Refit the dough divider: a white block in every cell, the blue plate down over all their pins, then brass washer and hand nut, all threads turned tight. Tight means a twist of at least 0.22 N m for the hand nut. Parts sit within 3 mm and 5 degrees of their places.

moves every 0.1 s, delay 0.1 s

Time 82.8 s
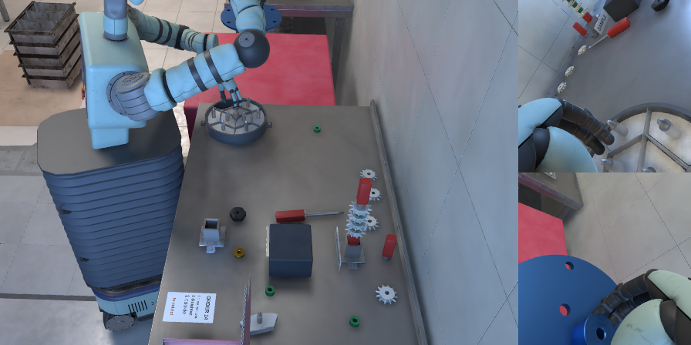C544 R500669603500600499577500564028t514517604i519558605m504558605e500657519 L483747588503600499425503566036t512485604i518437605m503436605e433730667

R494457529501514500500 L519473495501485501500
R494459527501513500500 L517474496500486501500
R494468520501510499500 L512480496500489501500
R495477513501506499500 L507486497500493500500
R498488505 L503493498
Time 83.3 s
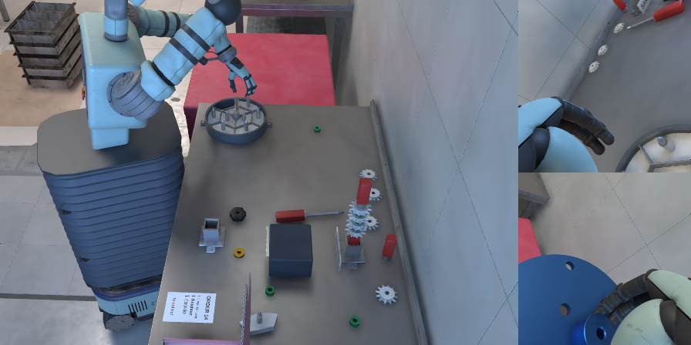C544 R497650618500600500589500545028t514517604i519558605m504558605e483639539 L492735587500600500411500546036t512485604i518437605m503436605e448717663

hold
L500498498500500500500
hold
R498497498500501500500
B499495498
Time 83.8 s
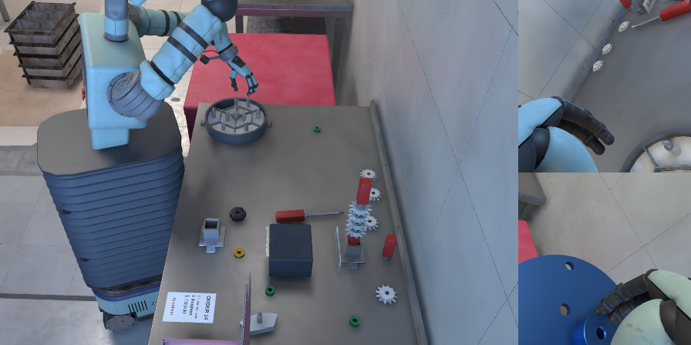C544 R498649618500600500590500544028t514517604i519558605m504558605e481638541 L493734586500600500410500544036t512485604i518437605m503436605e449716662

B497487493
B494478488
B491469484
L499498494 B489460480
B488453476
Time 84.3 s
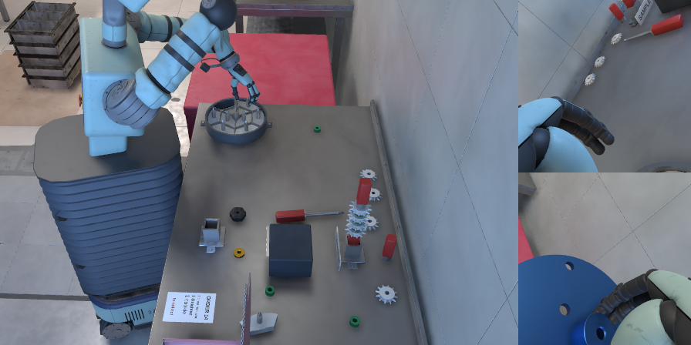C544 R501649603500600500592500540028t514517604i519558605m504558605e481638528 L494734571500600500412500548036t512485604i518437605m503436605e453716651

B486448473
B484443471
B483439469
R497497497 B482436467
B481435466
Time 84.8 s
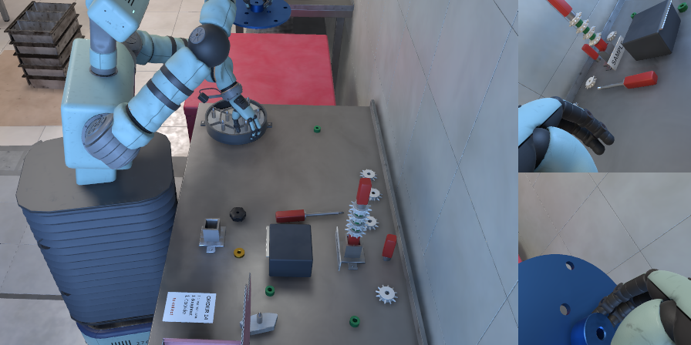C544 R506649558500600500596500529028t514517604i519558605m504558605e478638488 L496734527500600500418500557036t512485604i518437605m503436605e463716613

R498497497 B481435466
B482437467
B483440469
B484444471
B486449474
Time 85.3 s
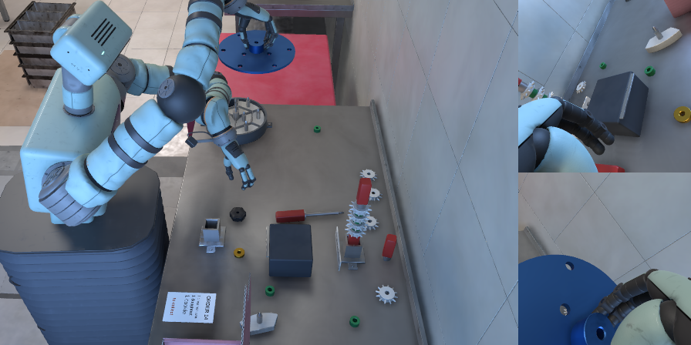C544 R505649506500600500599500517028t514517604i519558605m504558605e469638441 L492734477500600500426500567036t512485604i518437605m503436605e470716567

B488456477
B490463481
B492471485
B495480490
B497489494
